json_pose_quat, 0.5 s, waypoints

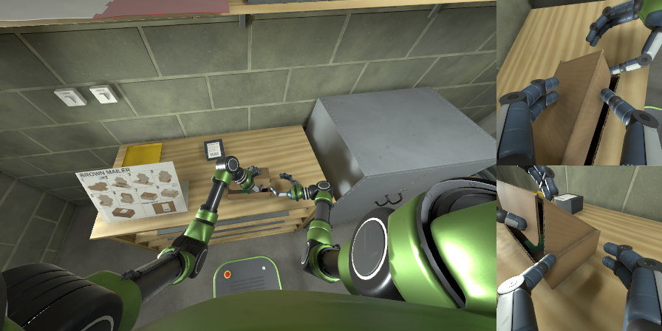R 505 -231 95, 73 59 -34, 65 -75 10, 70, tips 0 -44 145, 12 44 146, -12 42 147. L 517 -126 147, 38 -57 -73, -92 -21 -33, 62, tips 0 41 146, 12 -38 147, -12 -39 146. Base. Head -9 57. Camera 99 -10 926, 54 -8 -84, -15 -99 0
{"right": {"position": [0.505, -0.231, 0.095], "rotation": [0.162, -0.757, -0.312, -0.551], "gripper": 0.070, "thumb": [0.000, -0.044, 0.145], "index": [0.012, 0.044, 0.146], "middle": [-0.012, 0.042, 0.147]}, "left": {"position": [0.517, -0.126, 0.147], "rotation": [0.088, 0.689, -0.624, 0.358], "gripper": 0.062, "thumb": [0.000, 0.041, 0.146], "index": [0.012, -0.038, 0.147], "middle": [-0.012, -0.039, 0.146]}, "base": [0.000, 0.000, 0.000], "head": [-0.151, 0.991]}

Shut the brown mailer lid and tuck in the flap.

{"right": {"position": [0.505, -0.232, 0.089], "rotation": [0.152, -0.757, -0.319, -0.549], "gripper": 0.069, "thumb": [0.000, -0.043, 0.146]}, "left": {"position": [0.518, -0.127, 0.139], "rotation": [0.084, 0.689, -0.626, 0.357], "gripper": 0.056, "thumb": [0.000, 0.035, 0.145]}, "head": [-0.149, 0.991]}
